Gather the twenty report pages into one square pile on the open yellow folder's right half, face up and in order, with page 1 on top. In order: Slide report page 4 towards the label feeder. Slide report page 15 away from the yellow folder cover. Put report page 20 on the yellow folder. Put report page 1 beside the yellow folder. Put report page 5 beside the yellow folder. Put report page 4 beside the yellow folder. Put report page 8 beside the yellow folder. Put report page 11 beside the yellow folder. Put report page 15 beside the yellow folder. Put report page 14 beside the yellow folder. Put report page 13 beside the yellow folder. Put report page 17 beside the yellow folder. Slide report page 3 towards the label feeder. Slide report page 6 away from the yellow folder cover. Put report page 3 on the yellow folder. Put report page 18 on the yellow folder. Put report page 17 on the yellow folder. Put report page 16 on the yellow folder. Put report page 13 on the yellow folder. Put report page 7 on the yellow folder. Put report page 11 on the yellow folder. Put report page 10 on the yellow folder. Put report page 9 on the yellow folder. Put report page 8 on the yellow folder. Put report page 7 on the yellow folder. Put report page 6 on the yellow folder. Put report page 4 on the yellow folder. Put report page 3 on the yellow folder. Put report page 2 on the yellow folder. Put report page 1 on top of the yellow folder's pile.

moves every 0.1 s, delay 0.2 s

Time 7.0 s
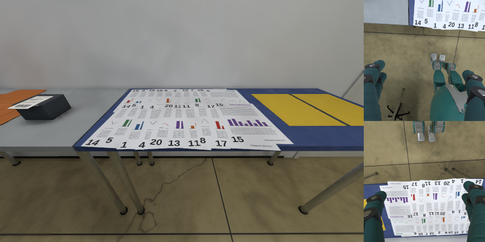C535 R515487296500600500400500500126t500425646i512574647m488574647e585456290 L437473295500600500600500500126t500575645i512426647m488426647e380449262 E500535

B497507500
B498504499
hold
hold
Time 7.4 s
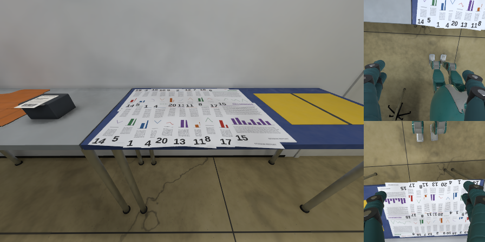C535 R515487296500600500400500500126t500425646i512574647m488574647e585456290 L437473295500600500600500500126t500575645i512426647m488426647e380449262 E500535

hold
L502502504500498499500
L509508515502493496500
L520518532504486493500
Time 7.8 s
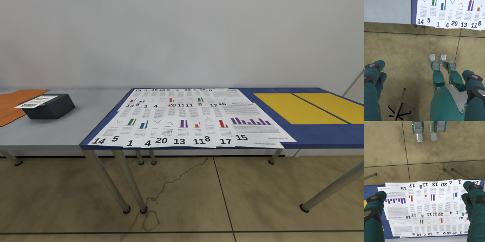C535 R515487296500600500400500500126t500425646i512574647m488574647e584456290 L437473295500600500600500501126t500575645i512426647m488426647e379449262 E500535

L531528549505479490500
L538538562506473487500
L541548570507469485500
L542555572508468485500
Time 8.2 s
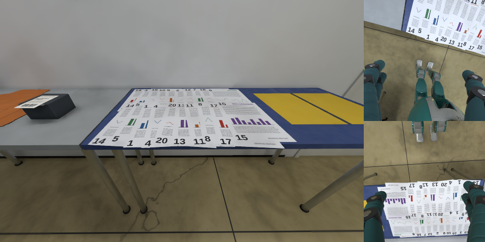C535 R515487296500600500400500500126t500425646i512574647m488574647e584456290 L447483312511599508596487525126t500575645i512426647m488426647e383454268 E500535

L540559567508469486500
L537558558508473487500
L531551546507478489500
L524541533506483492500
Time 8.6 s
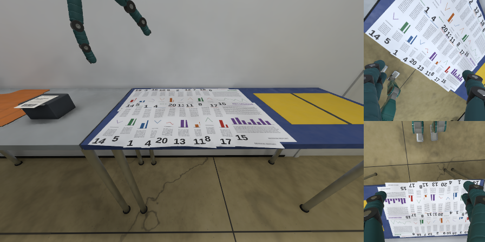C535 R515487296500600500400500500126t500425646i512574647m488574647e584455290 L465507342524594525570465563126t500575645i512426647m488426647e395469279 E500535

L516527520505489495500
L508514509503495497500
hold
hold
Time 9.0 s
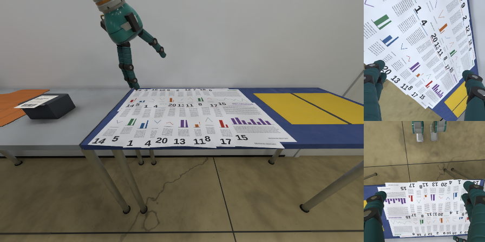C535 R515487296500600500400500500126t500425646i512574647m488574647e584455290 L474523355526589537551454573126t500575645i512426647m488426647e404481284 E500535

hold
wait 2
R499500501500501501500
R498501503501501502500
R496502505502502503500
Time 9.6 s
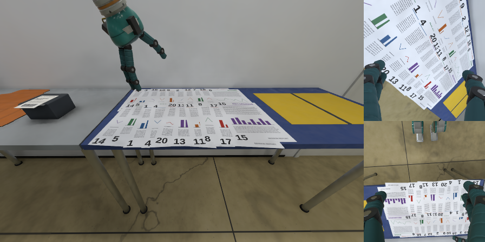C535 R515487296500600500400500500126t500425646i512574647m488574647e584456290 L474523356527588538550453573126t500575645i512426647m488426647e404482284 E500535

R495502507503503505500
R494502509504504507500e508501497
R492502511505505508500e509500497
R491502513506505510500e510501497
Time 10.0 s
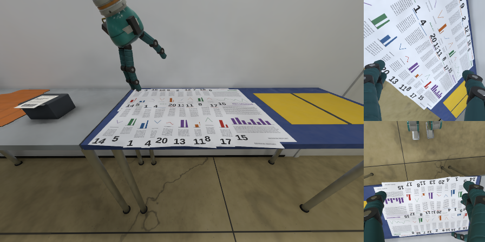C535 R513487298495600503400495503126t500425646i512574647m488574647e585457290 L474523356527588538550453573126t500575645i512426647m488426647e404482284 E500535

R490502516507506511500e511504497
R490499518508506512500e512504496
R489497519509506514500e513504494
R489495521510506515500e514505494
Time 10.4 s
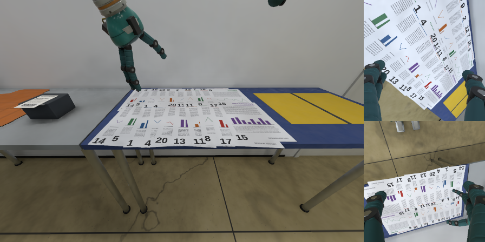C535 R509488304481597512403480510126t500425646i512574647m488574647e590457288 L474523355527589538551453573126t500575645i512426647m488426647e404482284 E500535

R490492523511506516500e515504493
R490491524512506517500e516505493
R491486524513505518500e517505492
R492483523514503518500e518505490
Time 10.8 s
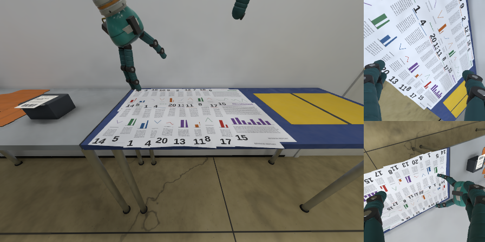C535 R503486314462588529411457514126t500425646i512574647m488574647e595459286 L474523356527588538551453573126t500575645i512426647m488426647e404482284 E500535

R494479521514502518500e518505489
R495476517515501519500e519505488
R496475514516499519500e520506488
R497471509517497519500e520505487
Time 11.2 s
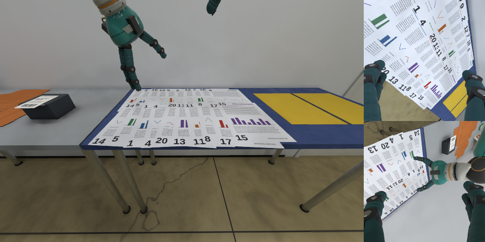C535 R499477324443567547427432507126t500425646i512574647m488574647e603461282 L474523356527588538550453572126t500575645i512426647m488426647e404482283 E500535

R499468503518495518500e519504486
R500468495518493517500e519504484
R499469488518490516500e518504485
R497471482519487514500e515503486
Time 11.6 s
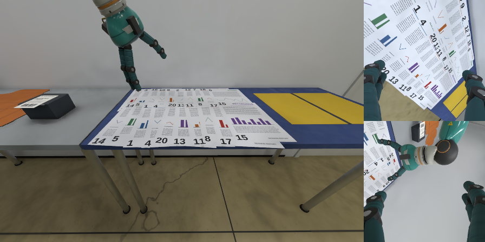C535 R497464329426535557449415485126t500425646i512574647m488574647e611462276 L474523356527588538551453573126t500575645i512426647m488426647e404482284 E500535

R494476477521485511500e511505490
R490477472524482509500e506504494
R486487469526480506500e501506500
R485493468528480502500
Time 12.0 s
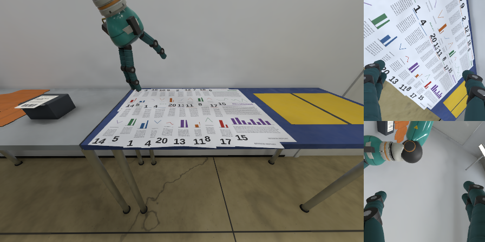C535 R496450321412501547473416453126t500425646i512574647m488574647e617464270 L474523356527588538550453573126t500575645i512426647m488426647e404482283 E500535

R486502472529482498500
R490507480530485497500
R495512488530489495500e494509506
R500517498530492493500e495509504
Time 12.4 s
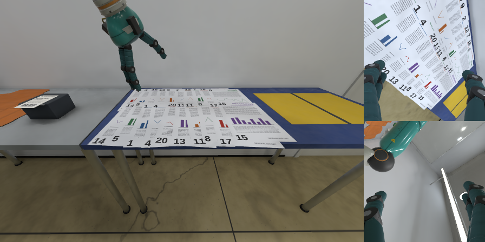C535 R490446306403485516495443418126t500425646i512574647m488574647e617466271 L474523356527588538551453573126t500575645i512426647m488426647e404482284 E500535

R503521506530495491500e496507503
R505525511530497489500e497506502
R507531516528498487500e497507503
R509534520527499485500e497507502
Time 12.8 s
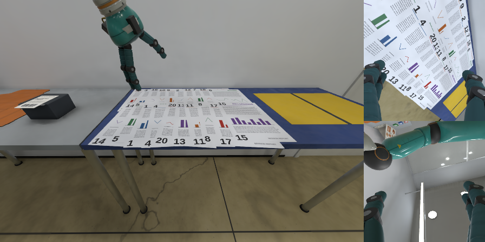C535 R489454304400492497504486401126t500425646i512574647m488574647e614470273 L474523356527588538550453573126t500575645i512426647m488426647e404482283 E500535

R511536523525500484500e497506502
R514538525523500483500e497505502
R517542528521500481500e497506502
R521540530519501480500e498505502
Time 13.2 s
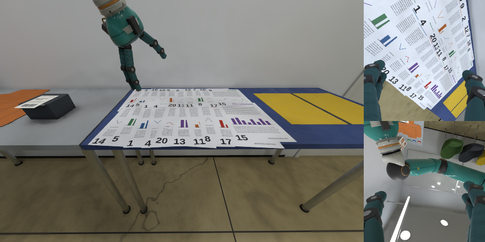C535 R493469312401515496508527404126t500425646i512574647m488574647e613473274 L474523356527588538551453573126t500575645i512426647m488426647e404482283 E500535

R524539531517502480500e498504501
R526539531515502480500e498505501
R529536531514503479500e498504501
R531536530512503479500e498505501
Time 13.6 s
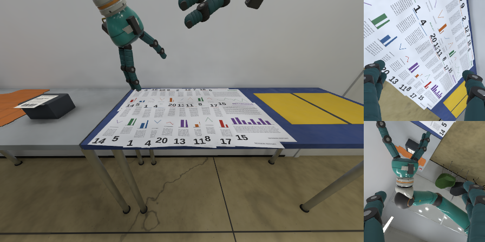C535 R502488326410543505519550415126t500425646i512574647m488574647e612476275 L474523355527589538551454573126t500575645i512426647m488426647e404482284 E500535

R533531529510504480500e498504501
R534528527509504481500e498504500
R533526524508504482500e498504501
R533523522506504483500e498503501
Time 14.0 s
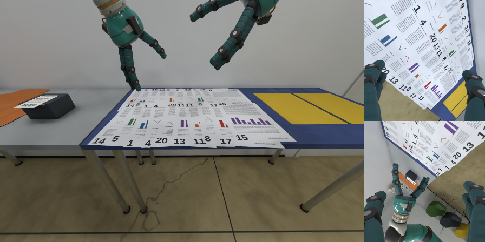C535 R516504340427566519532557425126t500425646i512574647m488574647e611478275 L474523356527588538551453573126t500575645i512426647m488426647e404482284 E500535

R532521520505504484500e498504501
R531516518505504485500e499503501
R529515515504504487500e499503500
R526512513503504489500e499502500
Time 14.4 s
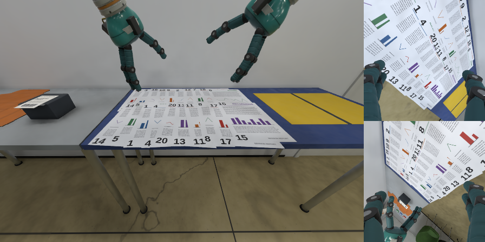C535 R532515350447580530543555428126t500425646i512574647m488574647e610480276 L474523356527588538551453573126t500575645i512426647m488426647e404482283 E500535

R522509510502503490500e498501501
R519509508501502491500e498503501
R516506507501502493500e499502501
R512504505501502495500e500501500
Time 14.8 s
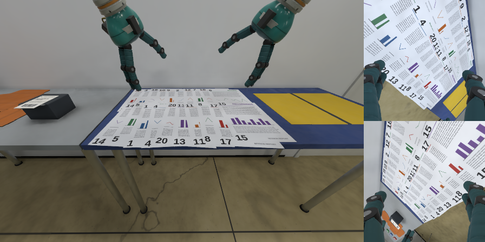C535 R544521356464586536549550429126t500425646i512574647m488574647e610482276 L474523356527588538551453573126t500575645i512426647m488426647e404482284 E500535

R508503502501502496500
R504501501
hold
hold
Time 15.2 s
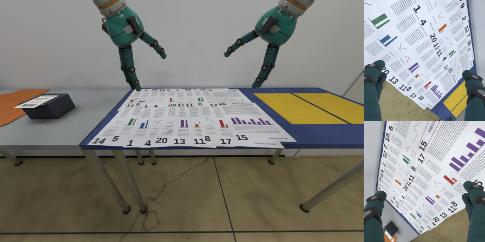C535 R550523359472588538551547428126t500425646i512574647m488574647e609482276 L474523356527588538551453573126t500575645i512426647m488426647e404482284 E500535

R500504500t500502500i500499500m500499500 L500504500t500498500i500502500m500502500
R500508500t500510500i500490500m500490500 L500508500t500490500i500510500m500510500
R500510500t500512500i500488500m500488500 L500510500t500488500i500512500m500512500
R500509500t500511500i500489500m500489500 L500510500t500489500i500511500m500511500
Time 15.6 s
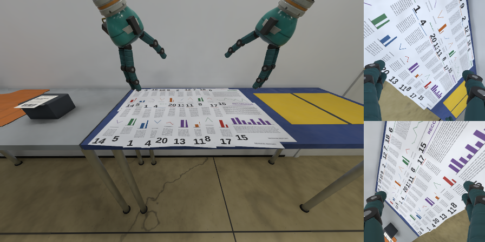C535 R550524359473588539551547428126t500425646i512574647m488574647e609482276 L474524356527588538550453573126t500575646i512427647m488427647e404482283 E500535

R500509500t500508499i500490499m500490499 L500510500t500492500i500511500m500511500
R500509500t500506500i500489500m500489500 L500509500t500494500i500511500m500511500
R500509500t500505500i500489500m500489500 L500509500t500495500i500511500m500511500
R500510500t500506500i500488500m500488500 L500510500t500494500i500511500m500511500
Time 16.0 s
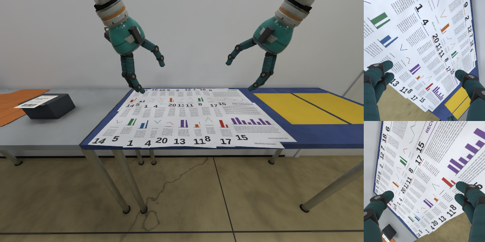C535 R550528359473588539551547428103t500439646i512559647m488559647e609484275 L474528356527588538551453573103t500561646i512441647m488441647e404484283 E500535

R500510500t500507500i500489500m500489500 L500510500t500493500i500511500m500511500
R500509500t500508500i500489500m500489500 L500509500t500492500i500511500m500511500
R500509500t500508500i500488500m500488500 L500508500t500492500i500511500m500511500
R500509500t500509500i500488500m500488500 L500509500t500491500i500512500m500512500
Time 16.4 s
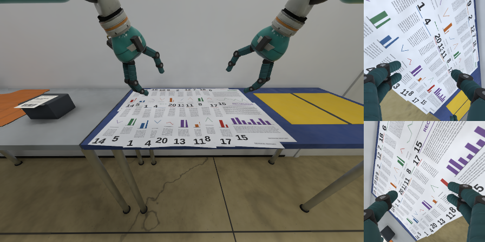C535 R550532359473588539551547428082t500446646i512545647m488545647e609486275 L474532356527589538551454573083t500554646i512454647m488454647e404486283 E500535

R500509500t500509500i500488500m500488500 L500509500t500491500i500512500m500512500
R500510500t500509500i500495500m500495500 L500510500t500491500i500511500m500511500
R500510500t500511500i500494500m500494500 L500510500t500490500i500506500m500506500
R500509500t500512500i500496500m500496500 L500509500t500488500i500504500m500504500
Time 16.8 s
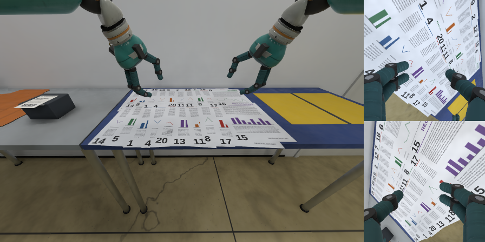C535 R550536359473588539551547428059t500456646i512532647m488532647e609488275 L474536356527588538551453573059t500544646i512468647m488468647e404488282 E500535

R500509500t500508500i500499500m500499500 L500509500501500500500t500495499
R500509500t500508498i500491498m500491498 L500509500t500492498i500508498m500508498
R500509500t500504500i500499500m500499500 L501509500t500496500i500500499m500500499
R500509500t500508498i500494499m500494499 L500509500t500492499i500504499m500504499
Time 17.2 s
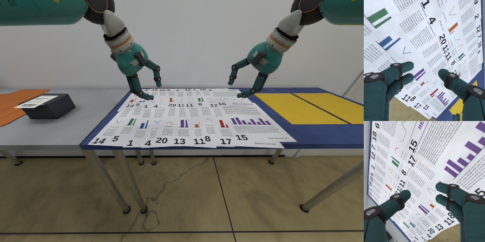C535 R550541359473588539551547428041t500469646i512527647m488527647e608490274 L474541356527588539551453572041t500532646i512474647m488474647e405490282 E500535

R500510500t500501501i500502501m500502501 L500510500t500486497i500508498m500508498
R500510500 L500509500t500499500i500497501m500497501
R500509500t500498501 L500509500i500495501m500495501
R500509500 L500509500
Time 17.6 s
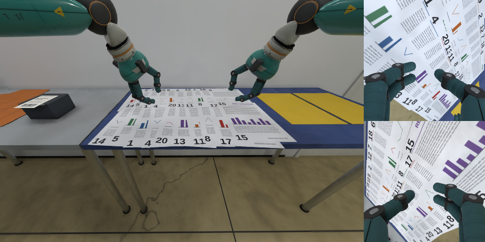C535 R550545359473588539551547428030t500476645i512523646m488523646e608492274 L474545356527588539551453572027t500523644i512479646m488479646e405493281 E500535

R500509500i500501500m500501500 L500509500
R500510500 L500510500
R500510500 L500510500
R500509500 L500509500
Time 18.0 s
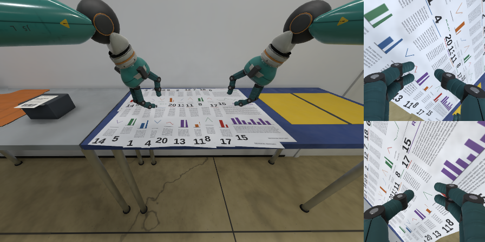C535 R550549359473588539551547428034t500474646i512525647m488525647e607494274 L474549356527588539551453572034t500526645i512475646m488475646e406494281 E500535

R500509500 L500509500500499500500
R500509500 L500509500
hold
R500501500 L500501500
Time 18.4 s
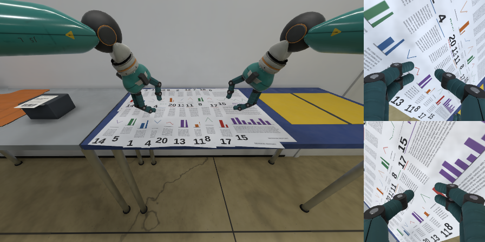C535 R550553359473588539551547428035t500474646i512525647m488525647e607496273 L474553356526588539550453572034t500526645i512475646m488475646e406497280 E500535

L500500500
hold
R500503500 L500503500
R499515498 L498515501
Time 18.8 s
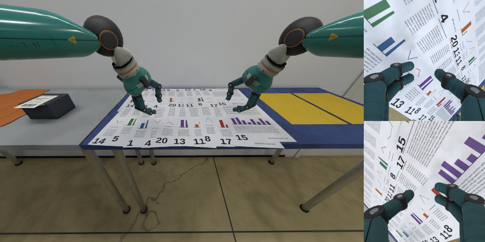C535 R550554359473588539551547428035t500474646i512525647m488525647e606497273 L474554356526588539550453573034t500526645i512475646m488475646e406497280 E500535

R497527496499499499500 L496527502
R497528497 L497528501
R498521499 L498521501
R500517500 L499516500
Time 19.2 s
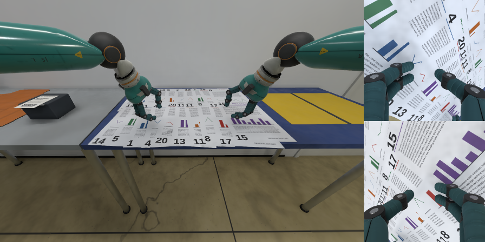C535 R549562358473589537552546428035t500474646i512525647m488525647e605499273 L473563356526588539550453573034t500526645i512475646m488475646e407500279 E500535

R500514499 L500514500
R500508500 L500508500
R500502500 L500502500
hold
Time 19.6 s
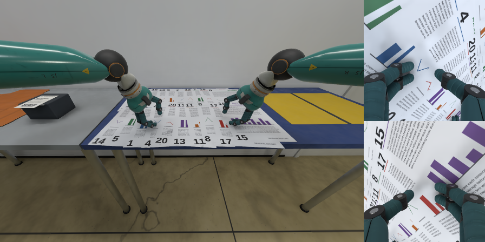C535 R549569358473589538552546428034t500474646i512525647m488525647e603503272 L473569356526588539550453573034t500526645i512475646m488475646e409504278 E500535

Ri500501500m500501500
L500501500
Ri500502500m500502500
R500501500 Li500498501
R500502500 Lm500498501
R500502499m500503501 L499502499
R497501494i500503501 L497502494i500497501
R494502486 L494501487m500497501
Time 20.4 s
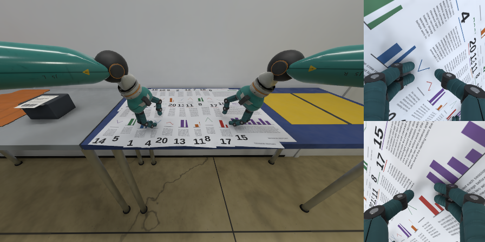C535 R549569357473589538552546428034t500474646i512524646m488524646e603503272 L473569356526588539550453573033t500526645i512476646m488476646e409504278 E500535

R490502477m500504501 L489501479
R488502472i500504501 L487502473i500496501m500496501
R489502475 L489502476i500495501m500496501
R492503481 L492502483m500495501
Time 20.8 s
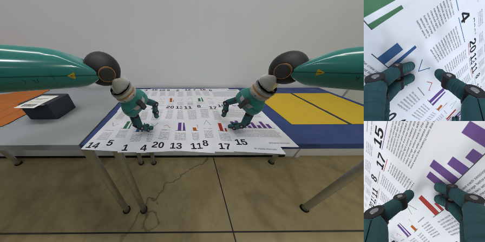C535 R545569350473589538552546428034t500474646i512524646m488524646e605504270 L470570349526588539550453572033t500526645i512476646m488476646e404504275 E500535

R495503490m500505501 L495502491
Li500495501
Rm500505502 L499502499i500495501m500495501
R500502499i500505502 Li500494501
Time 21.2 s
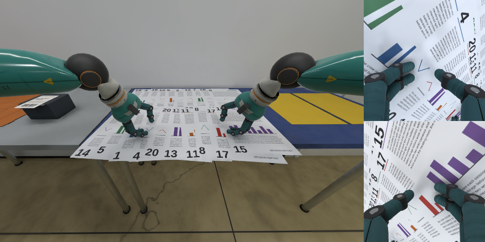C535 R543569344473588538552547428034t500474646i512525646m488524646e608505267 L467569343526588539550453572033t500526645i512476646m488476646e398505271 E500535

R500500499m500506502 L499500499
R500491499 L499490499m500494501
R499479499501500501500t500505500i500498501m500498501 L500478501t500497500i500501501m500502500
R495471495503499503500i500493499m500493499 L503470509t500496501i500505500m500506500
R491473488505498505500t500505500i500492499m500492499 L505471518499499500500t500496500i500506499m500506499
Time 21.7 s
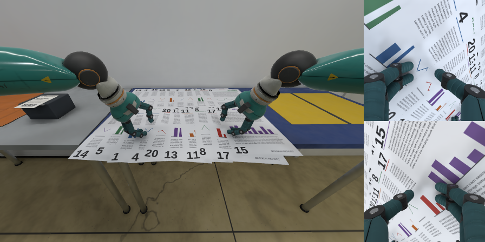C535 R543568343473589537552546428037t500474646i512527648m488528648e609504267 L467568343526588539550453573037t500526645i512472647m488472647e397504271 E500535

R485483482508496508500t500505500i500492499m500492499 L510479530498498501500t500495500i500507499m500506499
R480493476510495510500t500504499i500495499m500495499 L513488540497498501500t500495500i500506500m500506500
R477498474511494512500t500513496i500490497m500490497 L514492544497498501500t500495500i500505500m500505500
R477498474512494512500t500504499i500497499m500497499 L513492542498498501500t500495500i500505500m500505500
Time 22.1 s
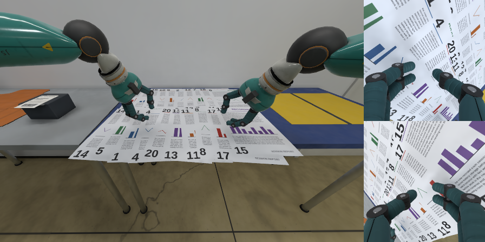C535 R538557339465583544550556434024t500479646i512520647m488521647e614502263 L469556351525589538549454574027t500522645i512477647m488478647e401498277 E500535

R477498473512494512500t500508497i500493498m500493498 L508496525499498501500t500495500i500505500m500505500
R477498472512494512500t500494502i500503501m500503501 L503499508t500495500i500505500m500505500
R477498473512494512500 Lt500495500i500505500m500505500
R476498473512494512500 Li500505500m500505500
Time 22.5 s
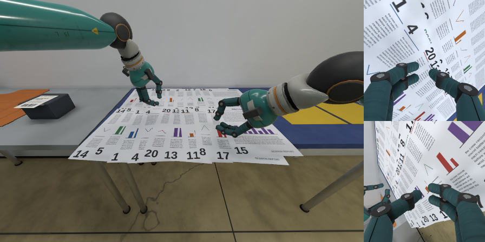C535 R528555327448567553544574449009t500488643i512514645m488514645e618511251 L474553367523591535548458577015t500515645i512484647m488484647e417494286 E500535

R476499473512494512500i500502501m500502501 Lt500494497i500505498m500505498
R477499473512494512500e488532462 Lt500499500i500503500m500502500
R477499473512494511500e484532461 Li500501500
R479499476511495511500e485525467
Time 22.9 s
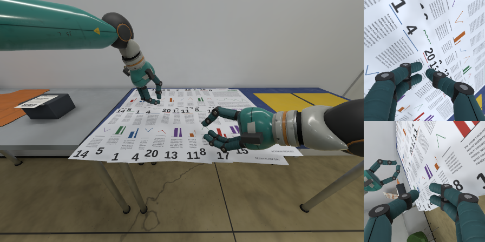C535 R517554315432545558532589468018t500482645i512516646m488517646e618522238 L474553367523591536547458577004t500510645i512489646m488490646e417494286 E500535

R487499486507497507500e491513482
R496501495e497504494
hold
hold
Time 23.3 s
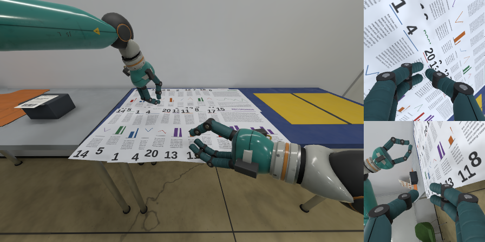C535 R509552306423526559521597484018t500482645i512517647m488517647e612532224 L474553367523591536547458577003t500510645i512490646m488490647e417494286 E500535

hold
hold
B499500496
B496501484
R500500500 B493502468
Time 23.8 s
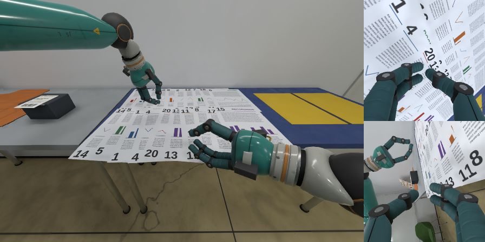C535 R508552306423526558520597484018t500482645i512517647m488517647e612532224 L474553367523591536547458577003t500510645i512490646m488490647e417494286 E500535

B490502453
B487503443
B485504436
B485504433
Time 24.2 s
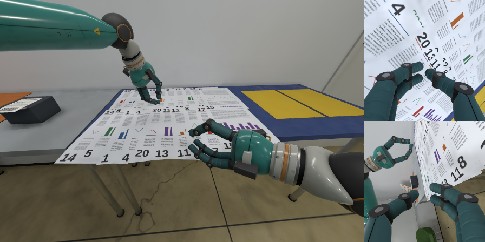C535 R508552306423526558520597484018t500482645i512517647m488517647e612532224 L474553367523591536547458577003t500510645i512490646m488490647e417494286 E500535

B486503436
B488503444
B491502456
B494501470
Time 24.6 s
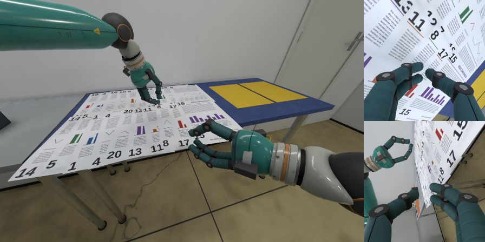C535 R509552306423526558521597484018t500482645i512517647m488517647e612532225 L474553367523591536547458577003t500510645i512490646m488490647e417494286 E500535

B497501486
hold
hold
hold
